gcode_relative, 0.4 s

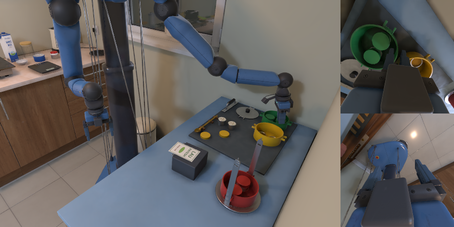R 270 -170 79, 0 0 -100, 0 -100 0, 94. L 461 722 84, 11 18 -98, 86 -51 0, 20. Base. Camera 1140 -186 716, -78 32 -53, 37 93 3

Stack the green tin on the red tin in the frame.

T2 G91 G1 X0.4 Y-0.7 Z-16.6
